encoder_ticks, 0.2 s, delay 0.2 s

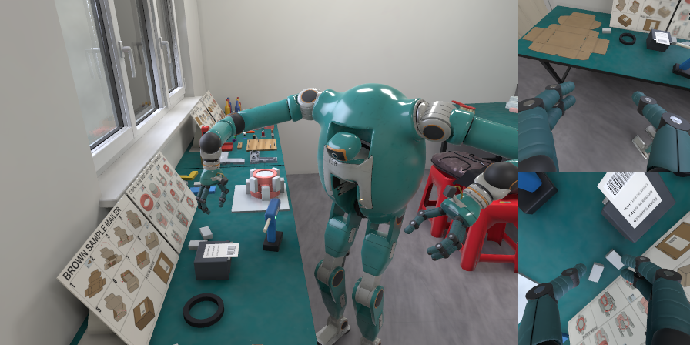R joints 62 60 -47 90 76 -90 38, 515 -300 176, 7 2 -100, 100 0 7, 50, tips 0 -34 145, 12 33 146, -12 33 147. L joints -21 75 27 124 95 -46 70, 392 372 268, 64 -45 -62, -57 -82 0, 83, tips 0 50 146, 12 -49 147, -12 -50 147. Torso joints 482. Base. Camera 1164 602 761, -65 -66 -39, -70 71 -4
2749,2736,1508,3072,2908,1024,2480,50,0,-34,145,12,33,146,-12,33,147,1809,2897,2358,3463,3132,1528,2845,83,0,50,146,12,-49,147,-12,-50,147,482,0,0,2048

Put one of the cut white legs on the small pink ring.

2700,2785,1520,3071,2950,1102,2026,49,0,-34,146,12,33,146,-12,33,147,1809,2897,2358,3463,3132,1528,2845,83,0,50,146,12,-49,147,-12,-50,147,482,0,0,2048
